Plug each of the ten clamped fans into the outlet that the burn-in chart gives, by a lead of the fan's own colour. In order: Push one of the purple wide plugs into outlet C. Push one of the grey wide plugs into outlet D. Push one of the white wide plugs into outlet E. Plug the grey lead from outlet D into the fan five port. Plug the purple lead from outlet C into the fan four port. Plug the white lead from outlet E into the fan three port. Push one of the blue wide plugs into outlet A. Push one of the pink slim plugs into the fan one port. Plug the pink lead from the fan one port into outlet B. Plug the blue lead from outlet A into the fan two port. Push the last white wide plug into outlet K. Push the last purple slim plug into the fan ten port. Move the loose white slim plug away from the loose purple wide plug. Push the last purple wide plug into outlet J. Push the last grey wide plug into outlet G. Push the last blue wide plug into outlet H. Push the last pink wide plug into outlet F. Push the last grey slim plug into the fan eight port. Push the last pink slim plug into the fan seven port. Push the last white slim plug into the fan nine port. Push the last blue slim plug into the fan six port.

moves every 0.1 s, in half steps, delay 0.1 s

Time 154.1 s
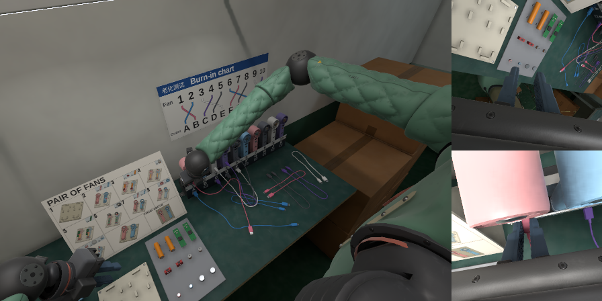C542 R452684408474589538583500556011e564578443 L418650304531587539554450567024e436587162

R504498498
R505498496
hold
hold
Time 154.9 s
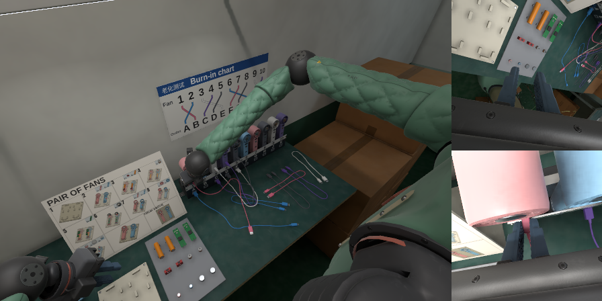C542 R452684408474589538583500556011e564578443 L418650304531587539554450567024e436587162

R500498504
R502494499501500502500
R508478490
R519460478501504502500
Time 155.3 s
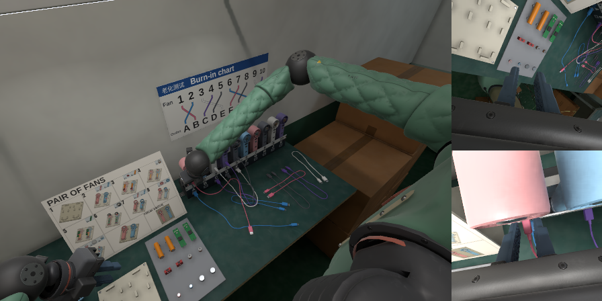C542 R452682407474589538583500556021e565576444 L418650304531587539554450568024e436587162

R533454472501522502500
R547460468500544500500
R552476470499558498500
R550488475499562498500
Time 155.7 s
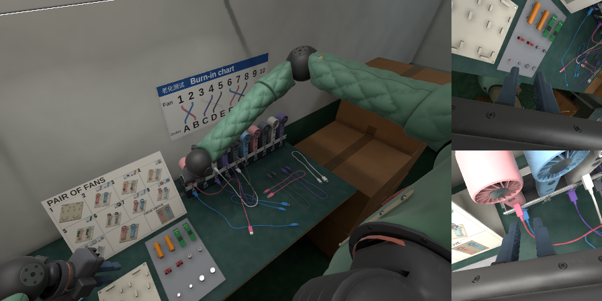C542 R460674401485588544595501531021e564574443 L418650304531587539554450567024e436587161

R549494478502564499500
R549496478502564499503
R548496476500564500500
R548498476500564500500
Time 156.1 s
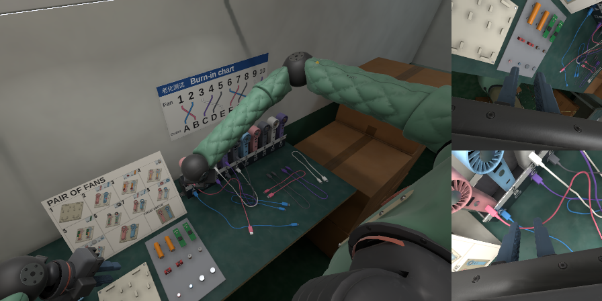C542 R470674396507588546599500484024e561580442 L418650304531587539554450567024e436587162

R548500476500564500500
R547502477499564498500
R546504475499564498500e487512491
R543504474500564500500e485490491
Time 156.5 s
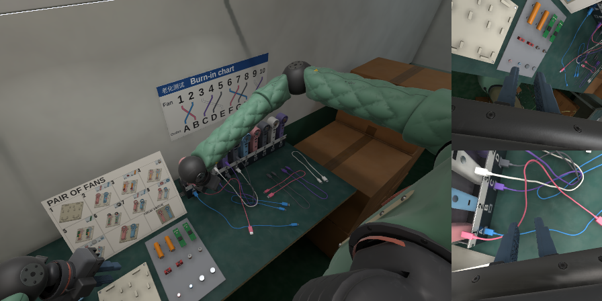C542 R480675391528588537580500440024e561585441 L418650304531587539554450568024e436587162

R541506475500562500500
R541508475500562500500e499514498
R543510474500564500500e500500500
R540510473500564500500e511510506
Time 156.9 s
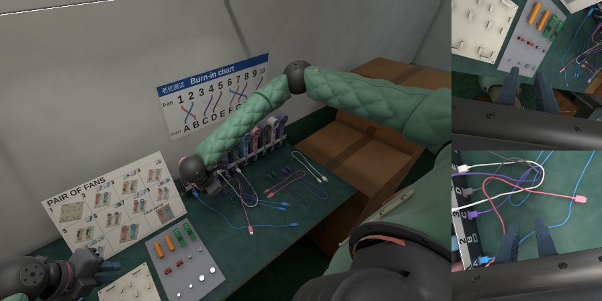C542 R488677385542588521544500410024e563584442 L418650304531587539554450567024e436587162

R539512474500564500500e522532510
R539514474500566500500
R534516474498562501500
R534516474498562501500
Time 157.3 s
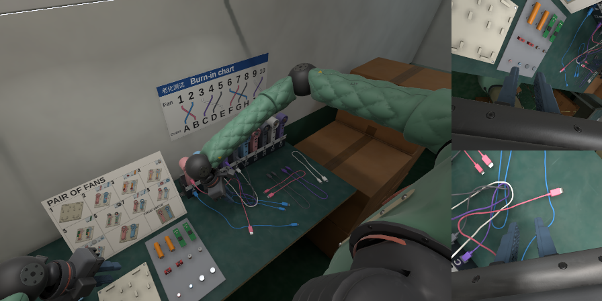C542 R496680379547588499498500400024e571591446 L418650304531587539554450567024e436587162

R534518474500564500500
R531518473500566500500
R530520475500562500500
R530522475500562500500
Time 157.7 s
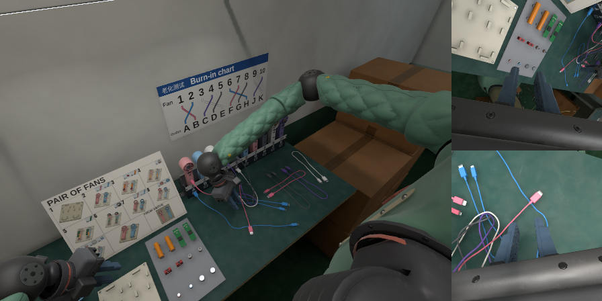C542 R502685374541588478452501412024e583599450 L418650304531587539554450567024e436587162

R529522476498564501500
R529522476498564501500e559532513
R529524476500564500500
R527524477500564500500
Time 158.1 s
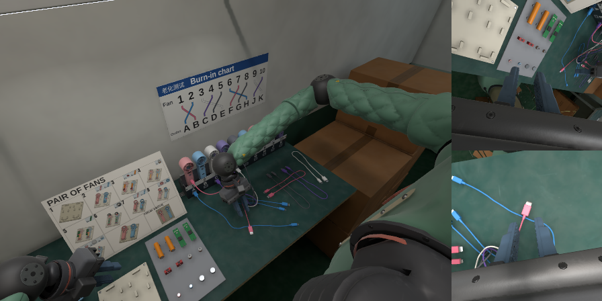C542 R508691368526588461417501445024e597606453 L418650304531587539554450567024e436587162

R526528479498560501500
R523530483498556501500
R517534488500538500500
R509536491500520500500
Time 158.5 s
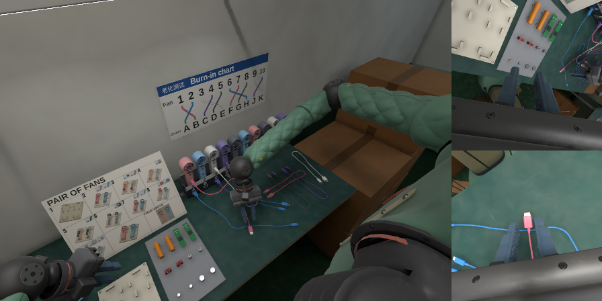C542 R512698365509588454402500481024e609612454 L418650304531587539554450567024e436587162

R505524496500508500500
hold
hold
hold
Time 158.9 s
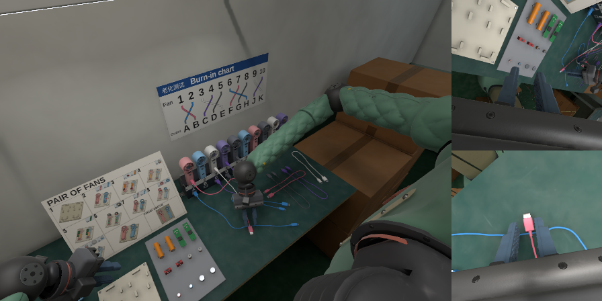C542 R512701364508588454401501484024e610614454 L418650304531587539554450567024e436587162

R504514500
R503530501501498502500
R502538499
R502532499
